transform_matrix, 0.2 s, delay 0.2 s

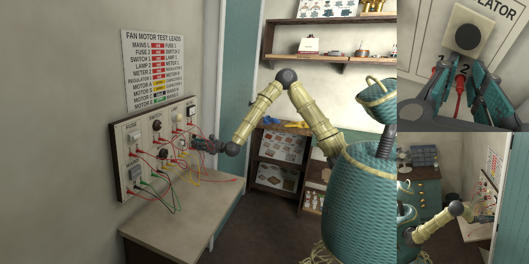R 836 -335 960, 93 -35 -9, -34 -93 11, 24. Base. Camera 617 921 1500, 15 -93 -34, -99 -17 2
matrix: 0.124 -0.340 0.932 0.836 0.068 -0.934 -0.350 -0.335 0.990 0.107 -0.093 0.960; gripper: 0.024
base: 0.000 0.000 0.000

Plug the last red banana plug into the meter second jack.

matrix: 0.122 -0.339 0.933 0.834 0.069 -0.935 -0.349 -0.336 0.990 0.107 -0.090 0.960
